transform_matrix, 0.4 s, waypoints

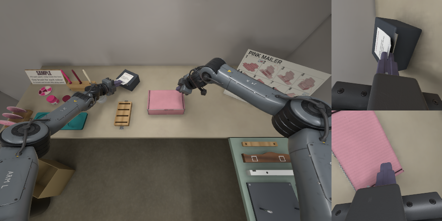R 686 -77 156, 37 35 -86, 92 -29 28, 0. L 791 309 93, 77 -43 -47, -41 22 -89, 0. Base. Head 0 62. Camera 225 0 751, 47 0 -88, 0 -100 0
right matrix: 0.149 0.917 0.369 0.686 0.891 -0.287 0.353 -0.077 0.429 0.276 -0.860 0.156; gripper: 0.000
left matrix: -0.485 -0.407 0.774 0.791 -0.875 0.224 -0.430 0.309 0.001 -0.885 -0.465 0.093; gripper: 0.000
base: 0.000 0.000 0.000
head: 0.001 1.080

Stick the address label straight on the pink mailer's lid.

right matrix: 0.150 0.917 0.369 0.685 0.891 -0.287 0.353 -0.077 0.429 0.276 -0.860 0.155
left matrix: -0.454 -0.401 0.796 0.759 -0.891 0.208 -0.403 0.313 -0.004 -0.892 -0.452 0.133
